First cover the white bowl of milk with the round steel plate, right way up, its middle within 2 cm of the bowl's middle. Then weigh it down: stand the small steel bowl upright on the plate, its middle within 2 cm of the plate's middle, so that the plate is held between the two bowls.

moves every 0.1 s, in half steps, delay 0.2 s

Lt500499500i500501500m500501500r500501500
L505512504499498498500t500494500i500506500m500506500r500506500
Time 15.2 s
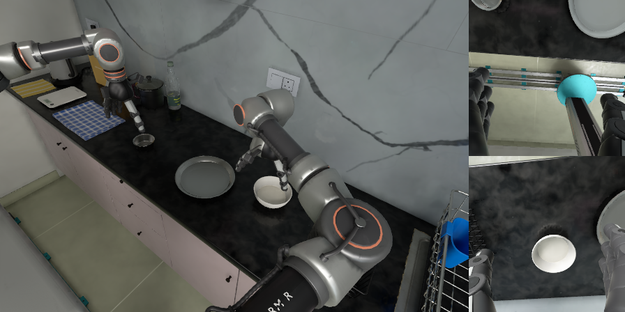C541 R531636387500600500420500560126t500425645i523574647m500574647r477574647e550587304 L418624434500600500580500440126t500576645i523426647m500426647r477426647e339578412

L510528510496494493500t500488500i500512500m500512500r500512500
L518548515496488489500t500489500i500511500m500511500r500511500
L524566523494482485500t500490500i500511500m500511500r500511500
L528574526492482482500t500493500i500511500m500511500r500511500
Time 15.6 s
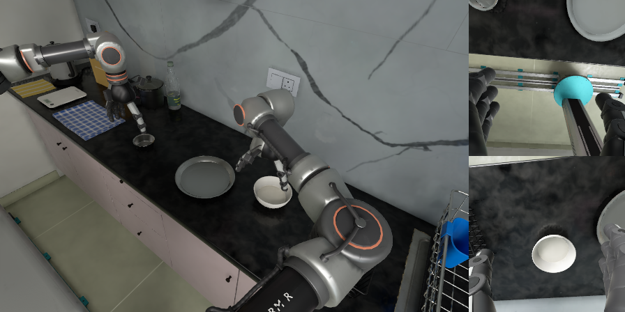C541 R531636387500600500420499560126t500425645i523574647m500574647r477574647e550587304 L421630436505600498583495444111t500566645i523437647m500437647r477437647e339581412

L530576525494482481500t500494500i500511500m500511500r500511500
L528578526494480481500t500494500i500511500m500511500r500511500
L528578526494480481500t500493500i500511500m500511500r500511500
L527574524494480481500t500492499i500511500m500511500r500511500e498530501
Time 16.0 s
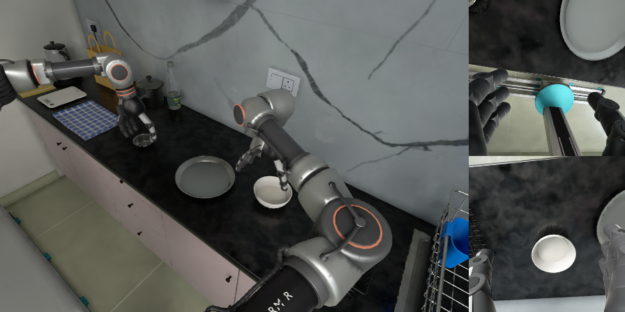C541 R531636387500600500420500560126t500425645i523574647m500574647r477574647e550587304 L427647442518598494588481457090t500558646i523450647m500450647r477450647e340589413

L528570521493480479500t500491499i500511500m500511500r500511500
L527566519493478479500t500490500i500512500m500512500r500512500
L523560517495478478500t500490500i500506500m500506500r500506500
L523560517496482480500t500490500i500505500m500505500r500505500
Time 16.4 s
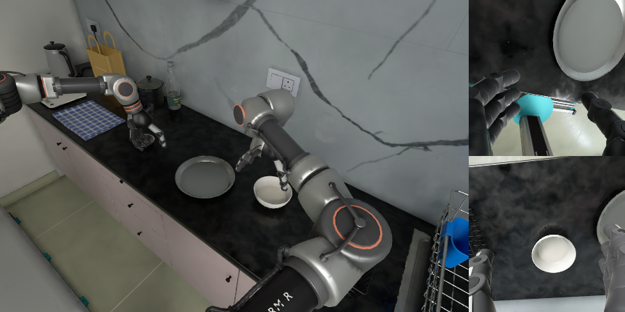C541 R531636387500600500420500560126t500425645i523574647m500574647r477574647e550588304 L433662446533594492590466472068t500549645i523463647m500463647r477463647e340597414

L526566518496486484500t500490500i500504500m500504500r500504500
L529566516496488489500t500489500
L528562510497490490500t500496499i500504499m500504499r500504499
L524548503498492492500t500486497i500509498m500509498r500509498
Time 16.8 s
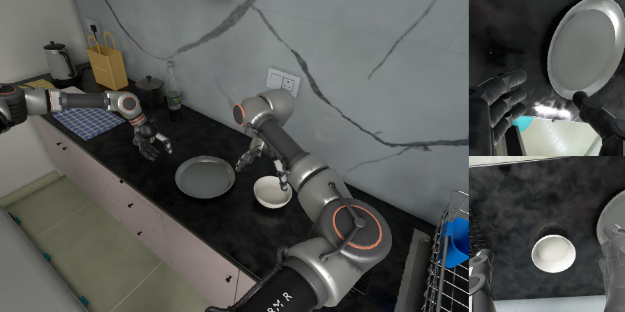C541 R531636387500600500420500560126t500425645i523574647m500574647r477574647e550588304 L439676450544589493588455484052t500538645i523469647m500469647r477469647e343605414

L518534499500492491500t500496500i500500499m500500499r500500499
L511520499499494494500t500492499i500502500m500502500r500502500
L504508500t500502501i500496501m500496501r500496501
hold
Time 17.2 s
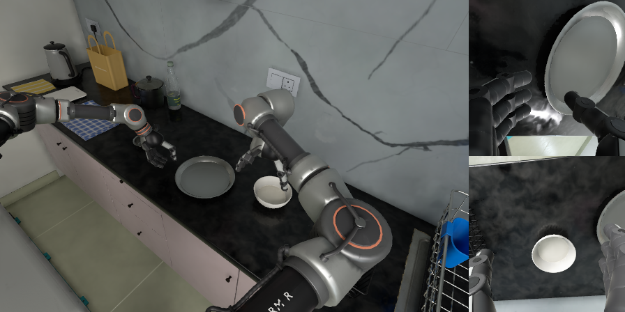C541 R531636387500600500420500560126t500425645i523574647m500574647r477574647e550588304 L443684450549587494586450490040t500530644i523472646m500472646r477472646e345610415

hold
L502504499t500500501i500501500m500501500r500501500
L512522498502500499500t500495500i500505500m500505500r500505500
L523542496
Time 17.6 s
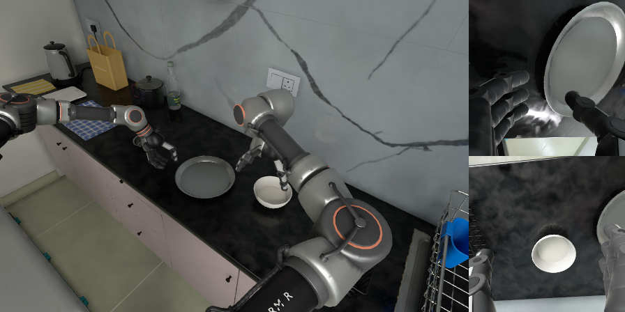C541 R531636387500600500420500560126t500425645i523574647m500574647r477574647e550588304 L444685450549587494586450490043t500532645i523470647m500470647r477470647e345611415

L526546497t500495500i500505500m500505500r500505500
L524540498t500495500i500505500m500505500r500505500
L520530498t500495500i500505500m500505500r500505500
L512522498t500495500i500505500m500505500r500505500
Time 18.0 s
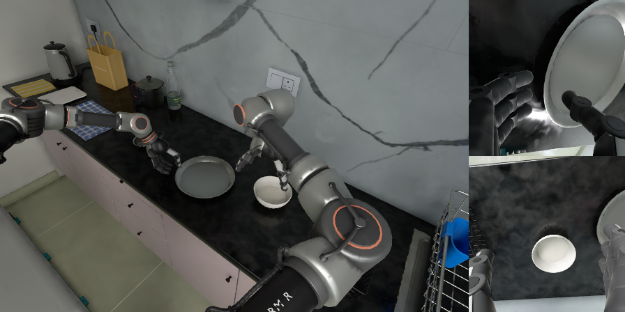C541 R531636387500600500420500560126t500425645i523574647m500574647r477574647e550588304 L449694450550587494586450489032t500526645i523476647m500476647r477476647e351616415

L508514498t500495500i500505500m500505500r500505500
L504508500t500495500i500505500m500505500r500505500
L503504501t500495500i500505500m500505500r500505500
L503504501t500495500i500505500m500505500r500505500
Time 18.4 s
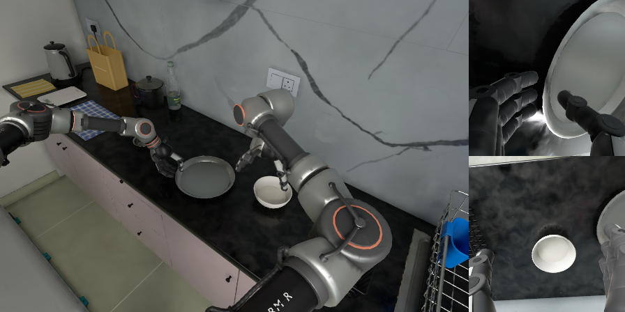C541 R531636387500600500420500560126t500425645i523574647m500574647r477574647e550588304 L451697450550587494586450489021t500521645i523482647m500482647r477482647e354618415

L503504498t500495500i500505500m500505500r500505500
L503504498t500495500i500505500m500505500r500505500e505494502
L504504500t500495500i500505500m500505500r500505500
L504504500t500495500i500505500m500505500r500505500
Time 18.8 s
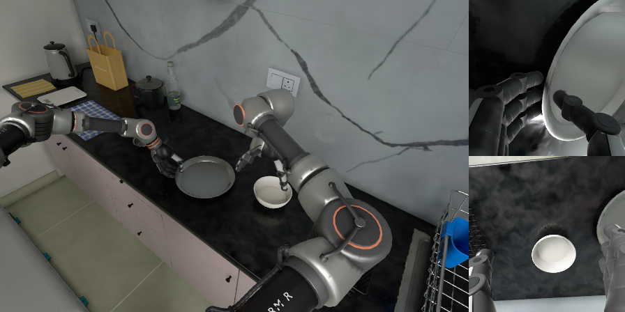C541 R531636387500600500420500560126t500425645i523574647m500574647r477574647e550587304 L452698449550587494586450489009t500515645i523488647m500488647r477488647e355618415

Lt500495500i500505500m500505500r500505500
Lt500495500i500505500m500505500r500505500
Lt500497498i500501499m500501499r500501499
Lt500486492i500506496m500506496r500506496
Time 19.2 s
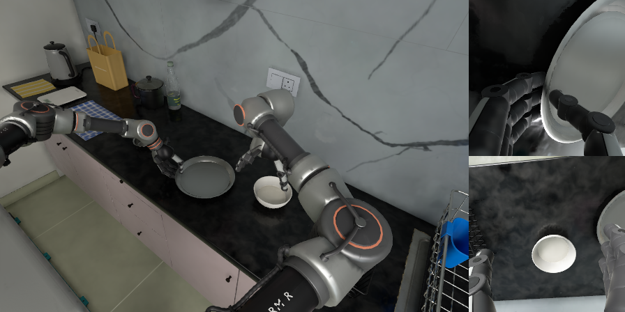C541 R531636387500600500420500560126t500425645i523574647m500574647r477574647e550587304 L452698449550586494586450489000t500511645i523493647m500493647r477493647e355618415

L500500500501500497500t500476485i500511493m500512493r500511493
L498494501497500483500t500473483i500514493m500515492r500514493
L496486500495500471500t500475484r500513494
L494482501496500463500m500515493
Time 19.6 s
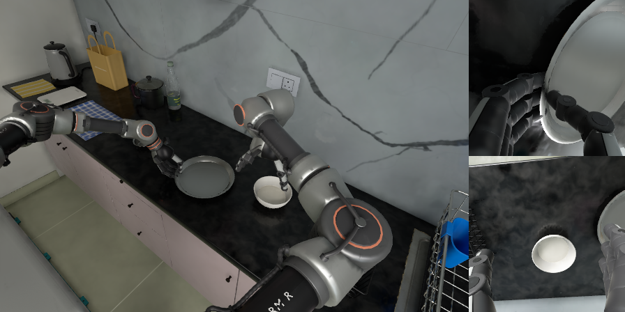C541 R531636387500600500420499560126t500425645i523574647m500574647r477574647e550587304 L452698449554584494583446490000t500508643i523494645m500493646r477495645e353619415

L496480500496500459500
L496482500496500459500
L497482502496498459500
L497482502496498459500
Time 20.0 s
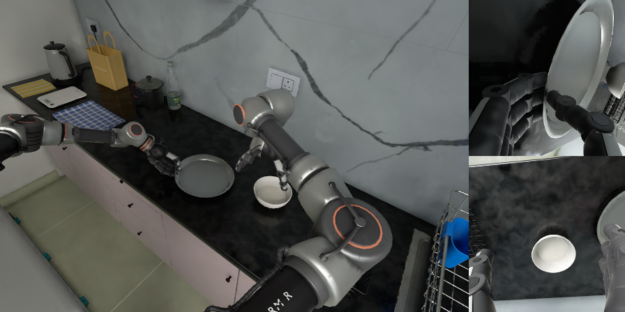C541 R531636387500600500420499560126t500425645i523574647m500574647r477574647e550587304 L452694449575566491565425492000t500509644i523494645m500494645r477495645e344629409

L496480500497500461500
L500462500497500474500
L506444499498498488500
L524430489t500473483m500514494r500512495
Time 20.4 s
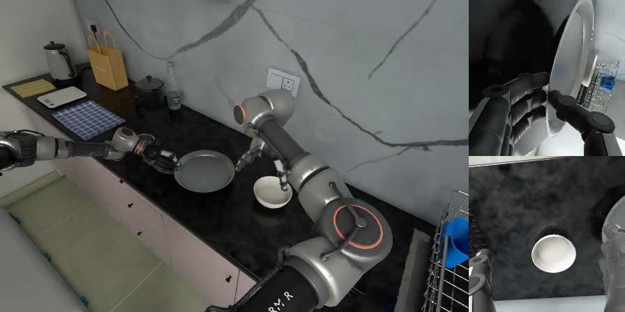C541 R531636387500600500420500560126t500425645i523574647m500574647r477574647e550587304 L451688449588545489545411494000t500510644i523495645m500494645r477495645e339637404

L540428482500500496500
L540444482
L532464487
L517482493
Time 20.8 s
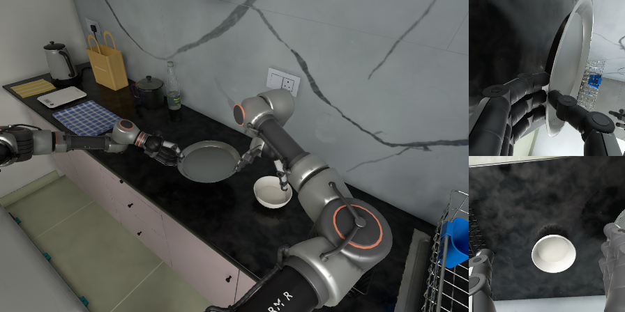C541 R531636387500600500420500560126t500425645i523574647m500574647r477574647e550587304 L458674447590543490543410495000t500510644i523495645m500494645r477495645e339632406

hold
hold
hold
L525502491500502500500
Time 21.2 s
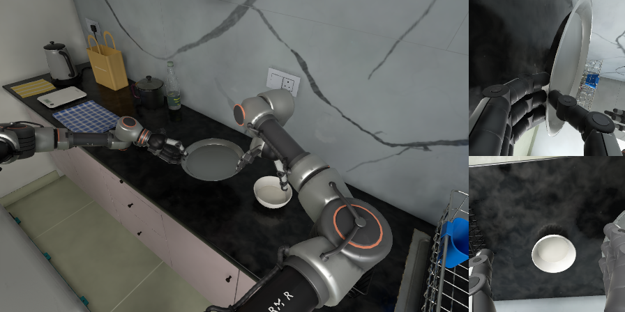C541 R531636387500600500420500560126t500425645i523574647m500574647r477574647e550587304 L461672446590543490543410495000t500510644i523495645m500494645r477495645e340631407

L553504484501504502500
L580504476502506503500e563496522
L595502470503508505500e581492526
L603502468502510503500e590500519
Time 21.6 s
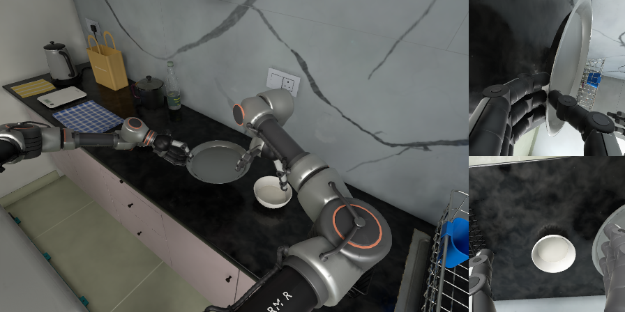C541 R531636387500600500420500560126t500425645i523574647m500574647r477574647e550587304 L471673443588545488545411493000t500510644i523495645m500494645r477495645e348631410

L603500468500510500500e595508511
L603498468500508500500e596512504
L603498468500508500500e598508498
L603500468501510497500
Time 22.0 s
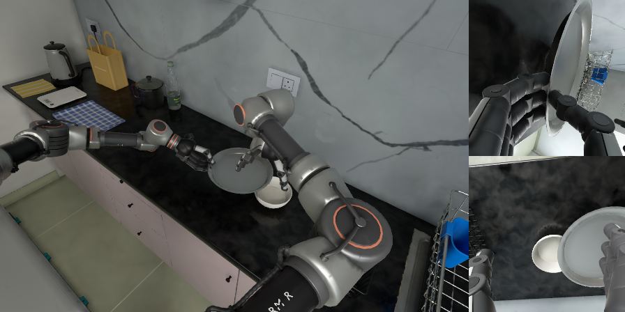C541 R531636387500600500420500560126t500425645i523574647m500574647r477574647e550587304 L494673436586547481546412489000t500510644i523495645m500494645r477495645e369632412

L600502470501510497500
L587510472500506500500
L570518477500504500500t500472482r500511495
L542526486
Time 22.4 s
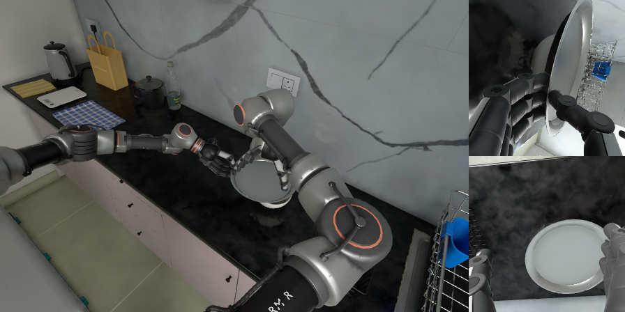C541 R531636387500600500420500560126t500425645i523574647m500574647r477574647e550587304 L515675429584548475545412486000t500510644i523495645m500494645r477495645e391633409

L519530494501500497500
L504524500
L500516500
hold
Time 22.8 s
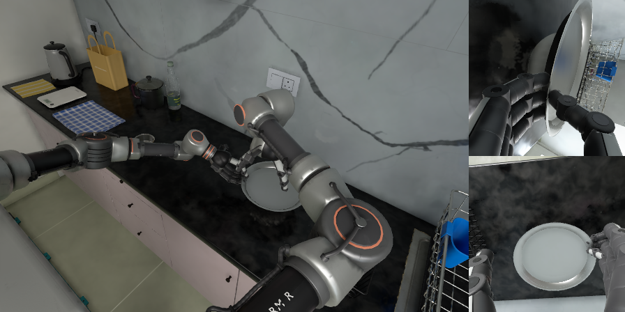C541 R531636387500600500420500560126t500425645i523574647m500574647r477574647e550587304 L522681427584547474545412485000t500510644i523495645m500494645r477495645e399637405

hold
hold
L498502501500500500500t500485492i500506497m500507497r500506497
Lt500501500i500501500m500501500r500501500
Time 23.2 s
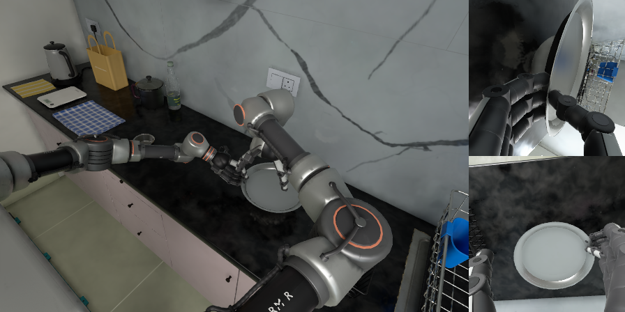C541 R531636387500600500420500560126t500425645i523574647m500574647r477574647e550587304 L522682427584547474545412485000t500510644i523495645m500494645r477495645e399637405

Li500499500m500499500r500499500
Lt500501500i500498500m500498500r500498500
L497498499t500501499i500497500m500497500r500497500
L492492502t500502499i500497500m500497500r500497500
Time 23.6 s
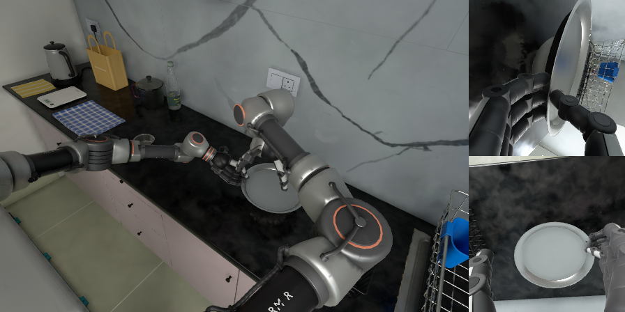C541 R531636387500600500420500560126t500425645i523574647m500574647r477574647e550587304 L521682427584548474545412485002t500513645i523493645m500493645r477494645e399638405

L482486505t500508500i500489501m500490501r500489501
L474478507t500514501i500485501m500483501r500486501
L466468512t500518501i500480501m500481501r500479501
L455462518t500519500i500480500m500481500r500479500
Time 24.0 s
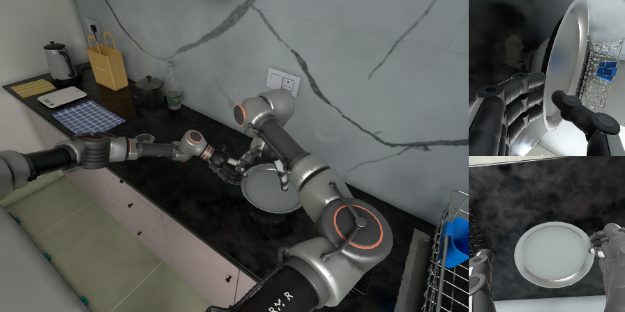C541 R531636387500600500420499560126t500425645i523574647m500574647r477574647e550587304 L518679428584547475545412485018t500519645i523484646m500483646r477485646e395636407

L447458525t500520500i500481500m500482500r500480500
L446456530t500520500i500481500m500482500r500481500
L454460528i500486500m500486500r500486500
L465470519
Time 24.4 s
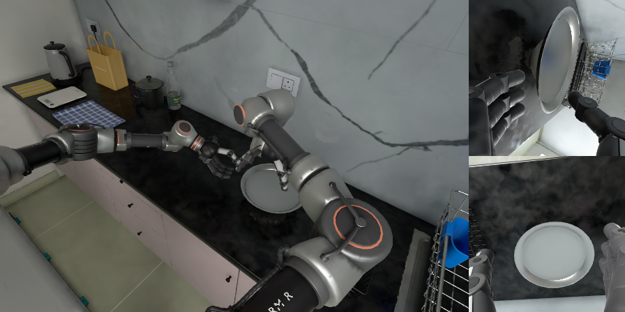C541 R531636387500600500420499560126t500425645i523574647m500574647r477574647e550587304 L507670434584547475545412485062t500541646i523460647m500460647r477460647e383631412

L481484511
Lt500502499
hold
hold
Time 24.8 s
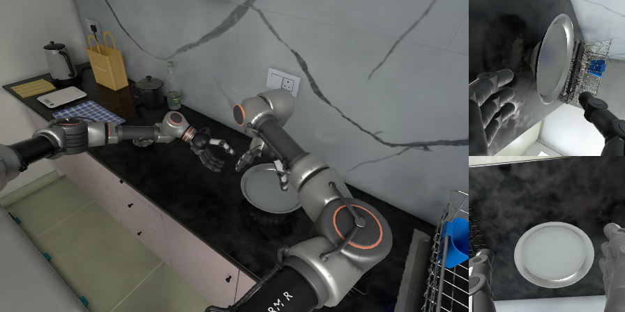C541 R531636387500600500420499560126t500425645i523574647m500574647r477574647e550587304 L502666436584547474545412485079t500549645i523452647m500452647r477452647e379629413

L479500512501498506500t500503500i500497500m500497500r500497500
L454500523505496513500t500508500i500492500m500492500r500492500
L429498537508494518500t500513500i500487500m500487500r500487500
L413498546510494522500t500515500i500485500m500484500r500485500e446446518
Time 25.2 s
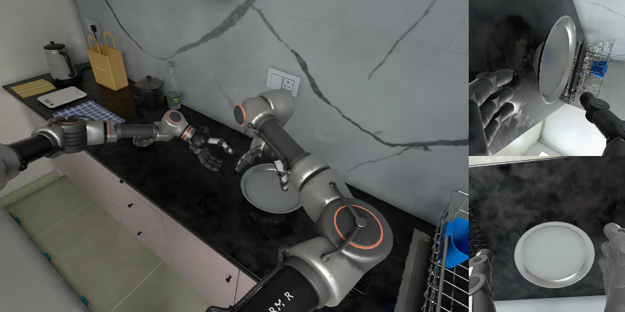C541 R531636387500600500420499560126t500425645i523574647m500574647r477574647e550587304 L498666439582552477549414484084t500552645i523449647m500449647r477449647e376626414

L406500550509494525500t500520500i500482500m500482500r500484500
L408500549510494526500i500489501m500490501r500486500
L408500549510494526500t500511500i500492500m500493500
L408500549510494526500t500504500
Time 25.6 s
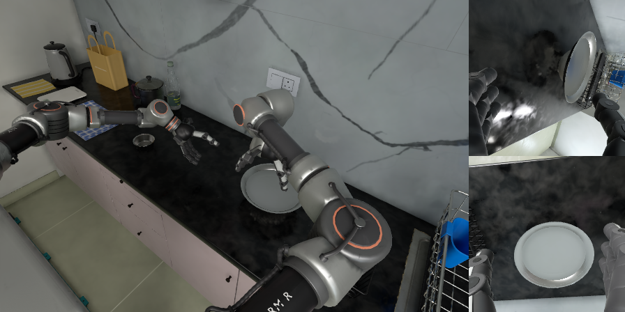C541 R531636387500600500420499560126t500425645i523574647m500574647r477574647e550587304 L478666449573567485564426481125t500572645i523429647m500429647r477429647e363615417

L408500549510494526500m500498499
L408498549510494526500
L409500550510492526500
L409500550510492526500
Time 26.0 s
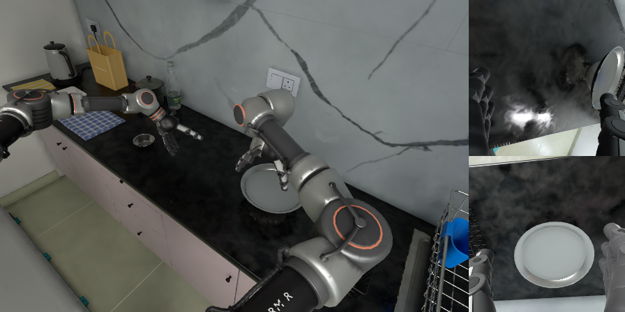C541 R531636387500600500420499560126t500425645i523574647m500574647r477574647e550587304 L457666460559580494578441480126t500576645i523426647m500427647r477426647e354607417

L411500549510494526500e477464496
L410500548510494526500
L408500549510492526500
L411502549510492526500
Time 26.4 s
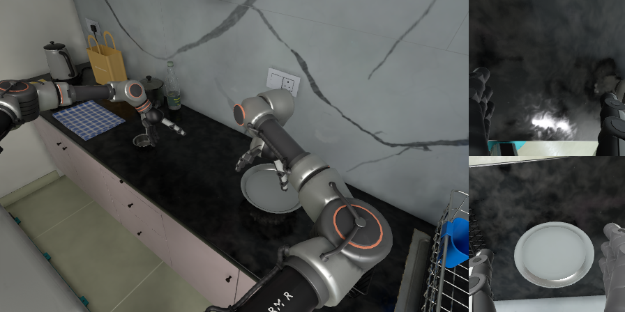C541 R531636387500600500420499560126t500425645i523574647m500574647r477574647e550587304 L436666471543590504589458480126t500576645i523426647m500426646r477426647e348600416

L416502547511492528500
L421504544513492532500
L429510542512492530500
L435520540510492526500
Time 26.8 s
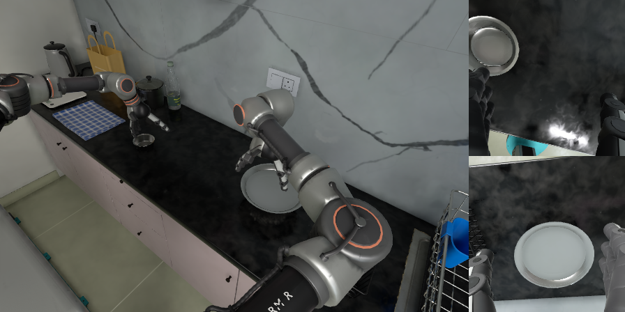C541 R531636387500600500420500560126t500425645i523574647m500574647r477574647e550587304 L417667481523596514596479484126t500576645i523426647m500426646r477426647e345596416

L448534538509494520500
L461544533507496517500
L480544522505498513500
L498538513505498509500
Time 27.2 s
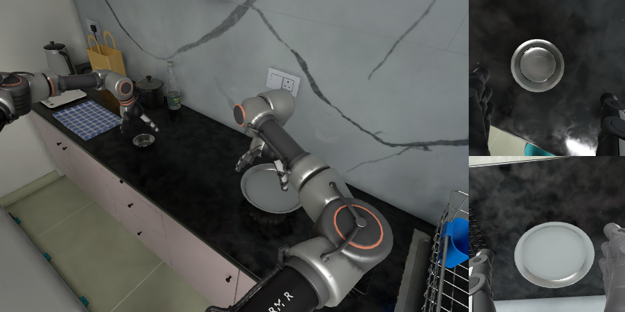C541 R531636387500600500420500560126t500425645i523574647m500574647r477574647e550587304 L404674490507598520599495487126t500576645i523426647m500426646r477426647e348597416

L503522505503498505500
hold
hold
hold
